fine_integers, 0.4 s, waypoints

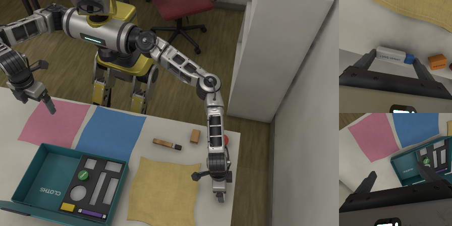R 458 -16 310, 0 0 -100, 0 100 0, 110. L 378 670 35, -5 20 -98, -96 -28 -1, 99. Base. Camera 833 647 1132, -52 -22 -82, -39 92 0
45780,-1573,31004,-2,-31414,3,11000,37839,66995,3545,-24001,18029,2457,9922,0,0,0

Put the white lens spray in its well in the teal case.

45803,-1594,31011,-2,-31414,4,11000,39262,64070,8076,-24013,18024,2456,9436,-15,-9,2
